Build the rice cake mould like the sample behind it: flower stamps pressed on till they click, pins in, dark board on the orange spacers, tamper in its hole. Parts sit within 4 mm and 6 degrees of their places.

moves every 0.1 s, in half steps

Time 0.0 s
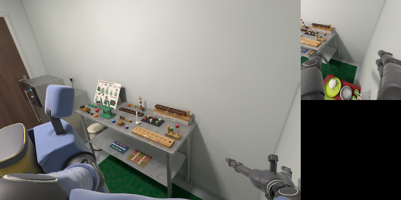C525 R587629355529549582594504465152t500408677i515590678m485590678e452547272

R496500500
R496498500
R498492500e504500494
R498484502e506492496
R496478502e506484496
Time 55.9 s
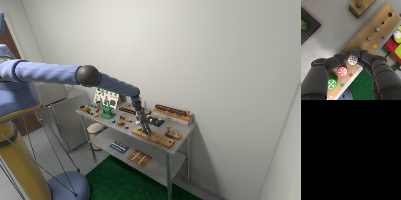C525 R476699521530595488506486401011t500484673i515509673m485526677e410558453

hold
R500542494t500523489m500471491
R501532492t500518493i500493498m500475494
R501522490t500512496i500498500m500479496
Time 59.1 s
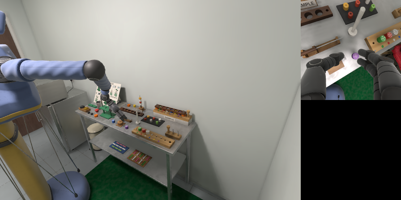C525 R416686560549587506541483411039t500469677i515530678m485530678e413553467

R413504559499484492500e509508597
R413506559501482492500e502510600
R417510558501480492500
R424514552501480492500
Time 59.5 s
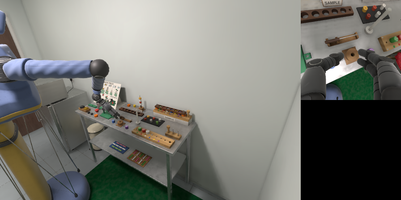C525 R398687573553584513552480417039t500469677i515530678m485530678e414556486

R436522545501486492500
R451532534
R468532522500496498500
R483526513
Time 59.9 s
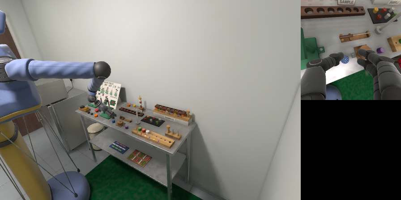C525 R388691579555582516556478420039t500469677i515530678m485530678e412562501

R494522506
R498516504
R500510502
R502508502500498500500
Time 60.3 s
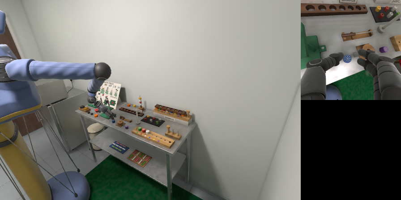C525 R386693580555582517556479420039t500469677i515530678m485530678e411565504

hold
hold
hold
R504522500
R504540504t500505500i500496500m500497500
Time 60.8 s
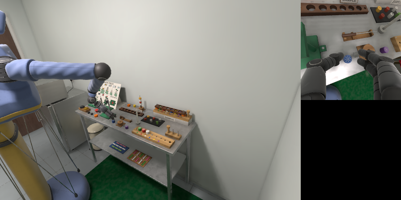C525 R387695580555582517556478420039t500469677i515530678m485530678e411566504

R504548502t500511500i500489500m500489500
R504542500m500489500e495516516
R504530498t500503499i500498499m500498500
R502518500t500505498i500497499m500497499
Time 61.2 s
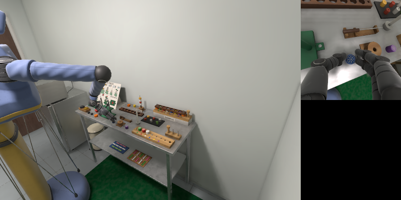C525 R387702581555582517556478420022t500477677i515521678m485524678e410570505

Rt500508497i500495498m500493497
hold
Rm500492498
Rm500491498
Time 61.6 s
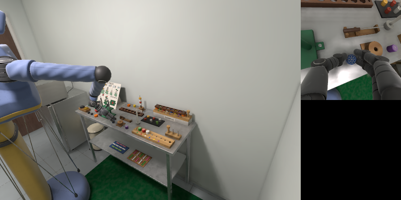C525 R387703581555582517556478420018t500479676i515516676m485524678e410570505

R504502498i500499500
R504482500i500499500
R506456498
R517432491500502500500
